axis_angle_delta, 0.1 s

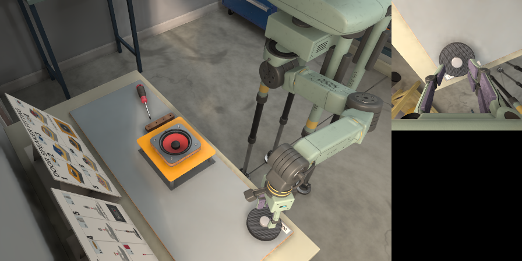R 635 361 85, 0 -1 -100, -45 -89 1, 50. Base. Camera 1056 568 921, -40 -52 -75, -79 61 0

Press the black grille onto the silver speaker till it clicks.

position: 0.0 0.0 -0.4; rotation: 0.80 -0.52 -0.28 0.1
base: 0.0 0.0 0.0
